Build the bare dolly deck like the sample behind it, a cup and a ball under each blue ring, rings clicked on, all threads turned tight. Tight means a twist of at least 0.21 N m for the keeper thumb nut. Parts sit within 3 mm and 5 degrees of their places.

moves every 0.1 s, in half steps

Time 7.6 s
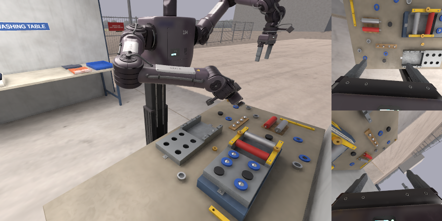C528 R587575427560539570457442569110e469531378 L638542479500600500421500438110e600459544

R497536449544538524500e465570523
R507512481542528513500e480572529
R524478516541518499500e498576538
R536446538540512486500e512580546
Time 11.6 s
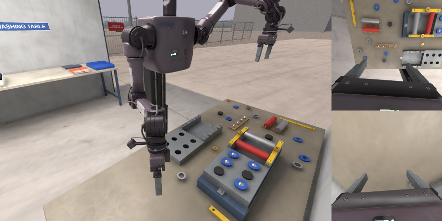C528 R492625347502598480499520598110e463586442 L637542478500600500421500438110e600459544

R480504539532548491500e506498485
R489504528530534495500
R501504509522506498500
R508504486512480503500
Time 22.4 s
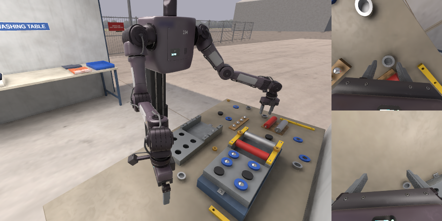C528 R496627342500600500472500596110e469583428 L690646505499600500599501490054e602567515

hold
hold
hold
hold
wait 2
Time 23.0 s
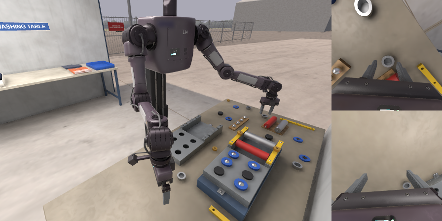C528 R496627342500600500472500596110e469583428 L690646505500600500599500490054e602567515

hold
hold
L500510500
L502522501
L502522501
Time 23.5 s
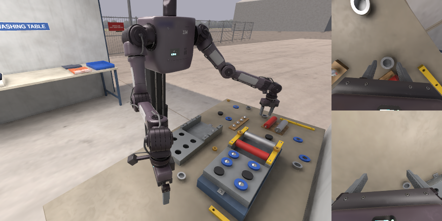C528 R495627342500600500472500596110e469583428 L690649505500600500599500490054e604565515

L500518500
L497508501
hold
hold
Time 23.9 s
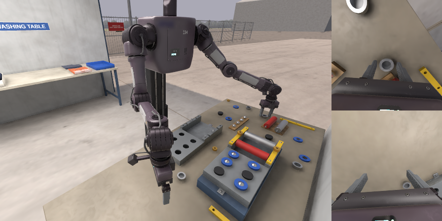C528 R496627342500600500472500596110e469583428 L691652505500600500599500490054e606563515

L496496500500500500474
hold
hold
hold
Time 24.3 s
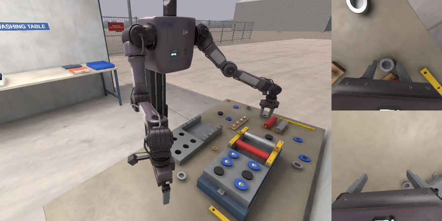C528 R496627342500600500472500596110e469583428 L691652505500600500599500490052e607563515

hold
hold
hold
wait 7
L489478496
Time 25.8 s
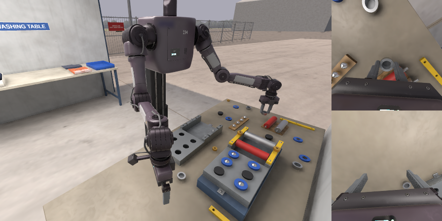C528 R496627342500600500472500596110e469583428 L684640501501600500599499487038e594573514

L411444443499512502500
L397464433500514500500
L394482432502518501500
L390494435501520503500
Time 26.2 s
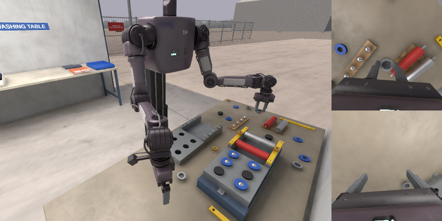C528 R495627342500600500472500596110e469583428 L663631487501600500597499476038e576582513

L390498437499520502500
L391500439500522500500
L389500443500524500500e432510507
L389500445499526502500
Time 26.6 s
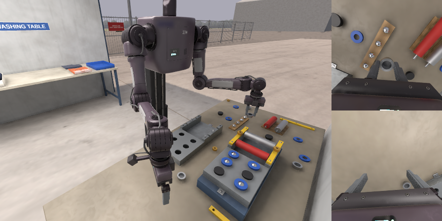C528 R495627342500600500472500596110e469583428 L640631474501600501592499460038e559586515

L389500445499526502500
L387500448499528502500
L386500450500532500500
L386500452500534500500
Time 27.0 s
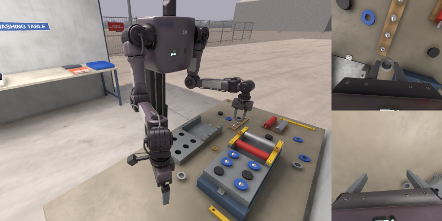C528 R495627341500600500472500596110e469582428 L615631462501600501581500441038e547586522

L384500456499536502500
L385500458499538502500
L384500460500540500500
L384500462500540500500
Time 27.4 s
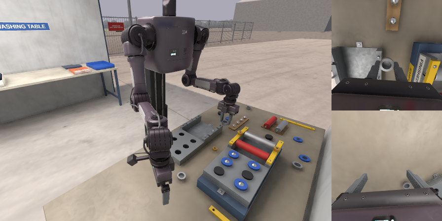C528 R495627341500600500472500596110e469582428 L592631453501600501564500423038e544585529

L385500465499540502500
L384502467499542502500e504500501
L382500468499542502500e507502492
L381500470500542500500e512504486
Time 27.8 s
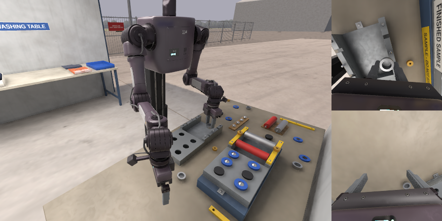C528 R495627341500600500472500596110e469582428 L563631444500600500534500406038e546585532

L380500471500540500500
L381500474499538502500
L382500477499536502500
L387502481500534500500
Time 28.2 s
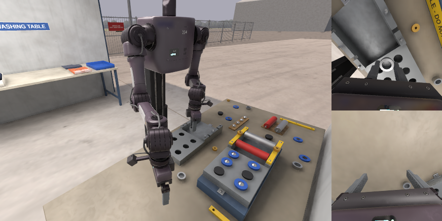C528 R495627341500600500472500596110e469583428 L537632438500600500505500400038e548586526

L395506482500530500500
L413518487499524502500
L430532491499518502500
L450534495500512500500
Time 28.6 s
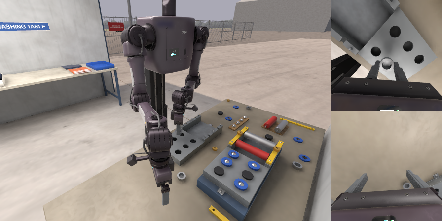C528 R495627341500600500472500596110e469583428 L517636434500600500486500401038e548586518

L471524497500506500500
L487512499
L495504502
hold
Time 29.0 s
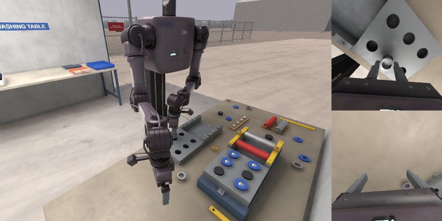C528 R495627341500600500472500596110e469583428 L512639433500600501484501401038e549586515

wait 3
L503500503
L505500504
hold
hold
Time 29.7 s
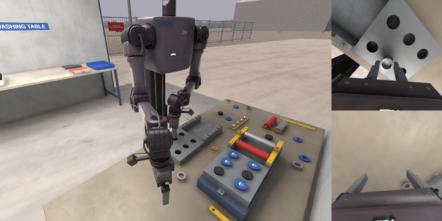C528 R495627341500600500472500596110e469583428 L513640434500600500484500401038e549586515

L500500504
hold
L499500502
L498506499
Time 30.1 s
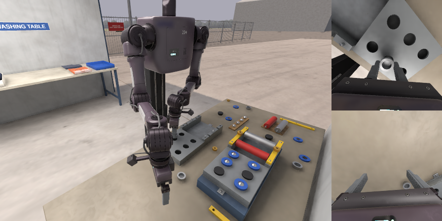C528 R495627341500600500472500596110e469583428 L513640434500600500484501401038e549586516

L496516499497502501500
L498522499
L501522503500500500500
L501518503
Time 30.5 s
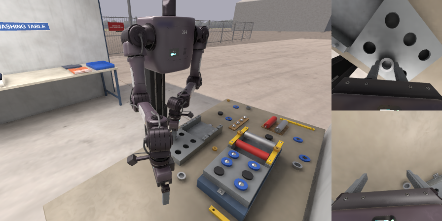C528 R495627341500600500472500596110e469582428 L513644433500600500483500401038e550586514

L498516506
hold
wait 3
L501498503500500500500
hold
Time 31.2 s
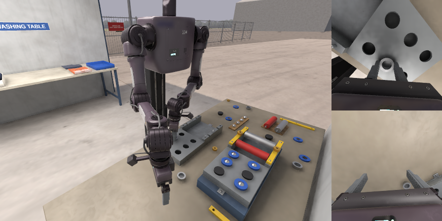C528 R495627341500600500472500596110e469583428 L513645433501600500483500401038e551586514

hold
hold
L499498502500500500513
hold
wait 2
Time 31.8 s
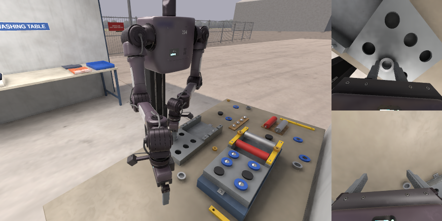C528 R495627341500600500472500596110e469583428 L513645433501600500483500401038e550586514

hold
L500500504
L500500504500500500503
L507488505499498502500
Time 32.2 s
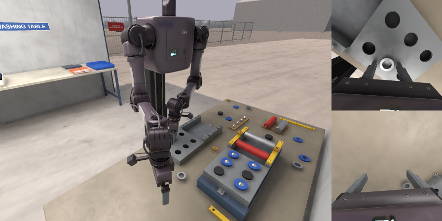C528 R495627341500600500472500596110e469583428 L513645433501600500483500401054e551586514

L513472505499496502500
L536462508499492502500
L567460510500484500500
L595472514500474500500
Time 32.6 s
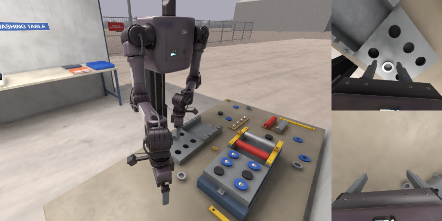C528 R495627341500600500472500596110e469583428 L521638434500600500490500400054e550586519

L617488519500468500500
L629498523500464500500
L627500527500462500500
L626500531501460498500
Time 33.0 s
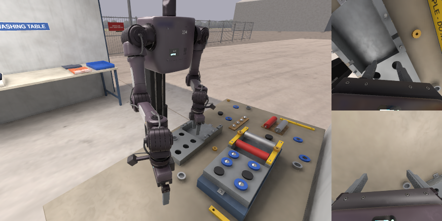C528 R495627341500600500472500596110e469583428 L548636438499600500517500401054e549586529

L627500533501460498500
L624500539501458498500
L623498543500456500500
L621498548498456499500e478500491
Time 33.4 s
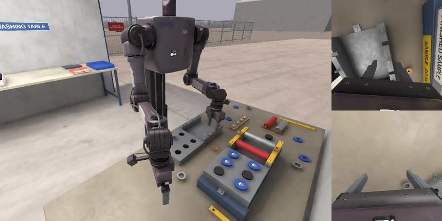C528 R495627341500600500472500596110e469583428 L575636446499600500547500412054e546585532

L618500554499456497500
L617500558501456498500
L616498559500458500500
L612500564500458500500
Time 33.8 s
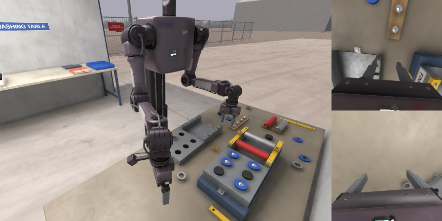C528 R495627341500600500472500596110e469583428 L601636459500600500573500432054e542585528

L608500569500458500500
L607502573501460498500
L604504578501462498500
L600506583501464498500
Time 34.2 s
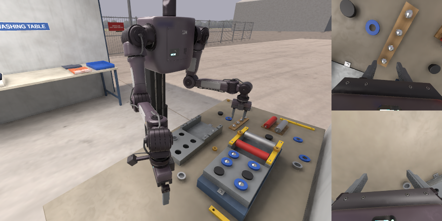C528 R495627341500600500472500596110e469583428 L622637473500600500589500454054e547586522

L597510586500466500500
L594514589500468500500
L590516592501468498500
L586518597501470498500
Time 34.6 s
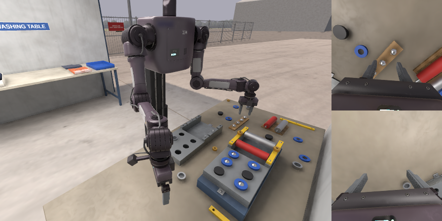C528 R495627341500600500472500596110e469583428 L645640495499600500598501481054e558586518

L583516600501472498500
L580514603499474497500
L576514606501476498500
L569512603501478498500
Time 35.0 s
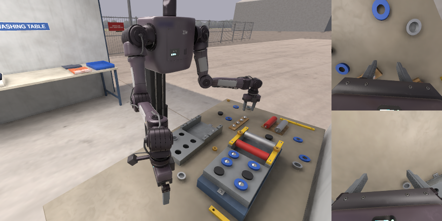C528 R495627342500600500472500596110e469583428 L663644518500600500600500502054e572584519

L560508597500480500500
L548506584500484500500
L538504567501488498500e546476529
L523502546501492498500
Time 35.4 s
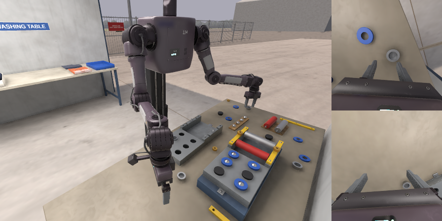C528 R496627342500600500472500596110e469583428 L674646536499600499599501514054e585578524

L512500530
L505498515501498498500
hold
hold
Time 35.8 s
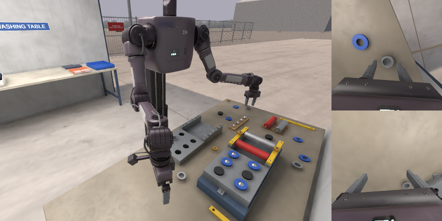C528 R496627342500600500472500596110e469582428 L676646540500600500599500517054e588577526

hold
hold
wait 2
L494498498
hold
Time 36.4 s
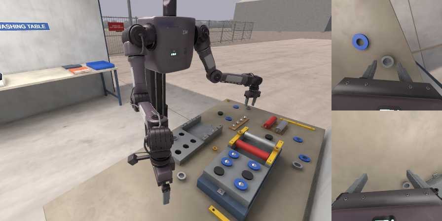C528 R496627342500600500472500596110e469582428 L676646540500600500599500516054e587577526

hold
hold
L501508503
L503520503
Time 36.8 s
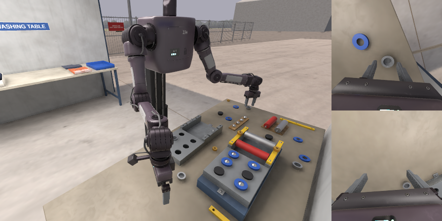C528 R495627342500600500472500596110e469582428 L676647540500600500599500516054e588577526

L502522501
L500518500
L497508501
hold
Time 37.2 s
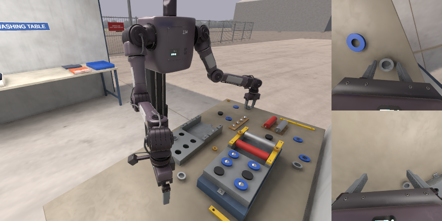C528 R496627342500600500472500596110e469582428 L677652540500600500599500516054e589576527

hold
L497498501500500500474
hold
hold
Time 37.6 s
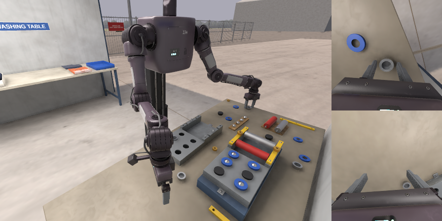C528 R496627342500600500472500596110e469582428 L677652540500600500599500517054e589576527

hold
hold
hold
hold
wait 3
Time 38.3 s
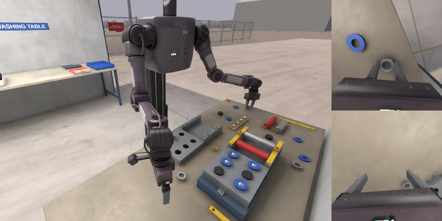C528 R496627342500600500472500596110e469582428 L677652540500600500599500516038e589576527

L495478491
L490456481500504500500
L481430456500508500500
L470416430500512500500
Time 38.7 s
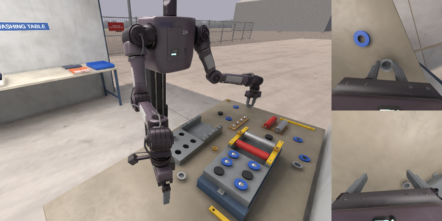C528 R496627342500600500472500596110e469582428 L676646537500600500599500515038e585578524

L458428406500518500500
L449450391499522502500
L441474384499524502500
L438490387500526500500
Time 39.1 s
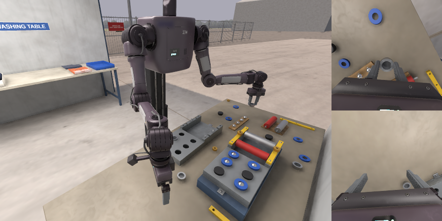C528 R495627341500600500472500596110e469582428 L665632513500600500600500498038e575583518

L432498389500526500500
L429498392500526500500
L425498397499528502500
L422498400499530502500
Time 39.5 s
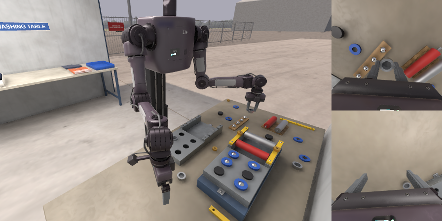C528 R495627342500600500472500596110e469583428 L650632489500600501597500478038e564585516

L416500402498530499500
L410500406498530499500e461504495
L408498412499532502500
L404498416499532502500
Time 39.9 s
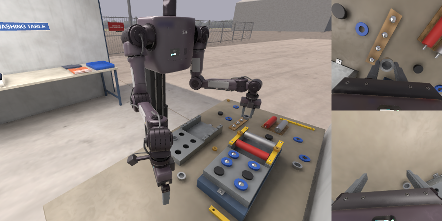C528 R495627341500600500472500596110e469583428 L631632467500600500589500455038e555586516

L399500423500534500500
L396498426498534499500
L394498432497534501500
L390498437499536502500
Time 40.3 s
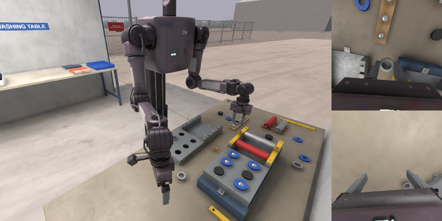C528 R495627341500600500472500596110e469583428 L608632450500600500575500434038e550586519

L387500444500538500500
L385500448500536500500
L383498453499536502500
L381498459499538502500
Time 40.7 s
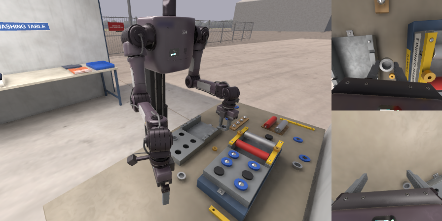C528 R495627341500600500472500596110e469583428 L583632438500600500554500416038e549586522

L379500464499538502500e494500489
L380500467500536500500e496500483
L384500473500534500500
L396506480499530502500
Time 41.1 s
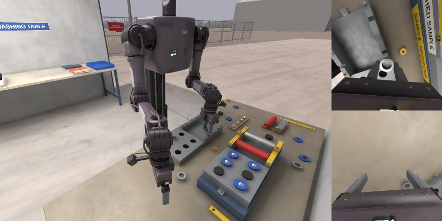C528 R495627341500600500472500596110e469583428 L556632430501600500529500404038e549586520

L415522487499524502500
L433534490499518502500
L457532496500512500500
L475520499500508500500
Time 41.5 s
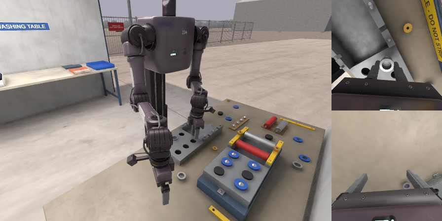C528 R495627341500600500472500596110e469583428 L541638428500600500514500401038e550586517

L489510500
hold
hold
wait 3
L503498503
